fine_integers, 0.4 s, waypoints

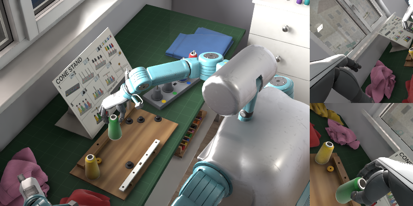R 614 -2 883, 1 0 -100, 82 57 1, 32, tips 15 23 124, 24 70 125, 6 70 125. L 515 459 996, 34 -14 -93, -88 31 -36, 96, tips 15 12 123, 21 -106 124, 4 -106 125. Base. Camera -173 812 2034, 43 -59 -69, -81 -59 0
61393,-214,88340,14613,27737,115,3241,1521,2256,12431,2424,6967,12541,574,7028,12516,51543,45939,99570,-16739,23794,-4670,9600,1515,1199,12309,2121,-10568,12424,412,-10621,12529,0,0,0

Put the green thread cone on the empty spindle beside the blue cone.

61789,-12203,96185,17836,25878,21,1828,1624,3894,12043,2294,6105,12334,557,6169,12259,51524,45926,99609,-16736,23790,-4667,9600,1514,1199,12309,2122,-10568,12424,412,-10621,12529,-1,-1,0
